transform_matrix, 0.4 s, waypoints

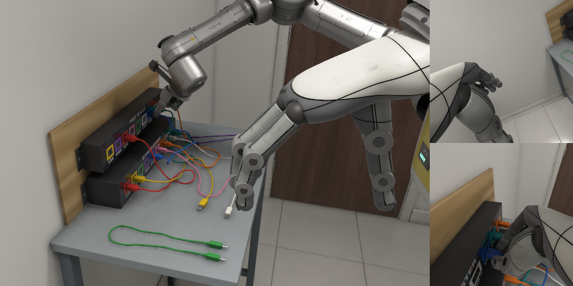R 776 -332 148, 56 -11 -82, -18 -98 1, 5, tips 16 36 134, 17 66 135, 7 49 67, -12 47 60. L 463 403 396, 0 0 -100, -100 0 0, 104, tips 9 10 133, 25 -112 135, 6 -113 135, -11 -113 131. Base. Camera 535 696 585, 6 -89 -46, -100 -9 4
right matrix: 0.806 -0.179 0.563 0.776 -0.142 -0.984 -0.109 -0.332 0.574 0.008 -0.819 0.148; gripper: 0.005; thumb: 0.016 0.036 0.134; index: 0.017 0.066 0.135; middle: 0.007 0.049 0.067; ring: -0.012 0.047 0.060
left matrix: 0.000 -1.000 -0.002 0.463 -1.000 0.000 0.000 0.403 0.000 0.002 -1.000 0.396; gripper: 0.104; thumb: 0.009 0.010 0.133; index: 0.025 -0.112 0.135; middle: 0.006 -0.113 0.135; ring: -0.011 -0.113 0.131
base: 0.000 0.000 0.000

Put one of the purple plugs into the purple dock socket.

right matrix: 0.782 -0.259 0.566 0.751 -0.208 -0.966 -0.155 -0.333 0.587 0.003 -0.810 0.170; gripper: 0.014; thumb: 0.015 0.029 0.134; index: 0.016 0.073 0.136; middle: 0.007 0.048 0.072; ring: -0.012 0.046 0.065
left matrix: 0.000 -1.000 -0.001 0.462 -1.000 0.000 0.000 0.403 0.000 0.001 -1.000 0.396
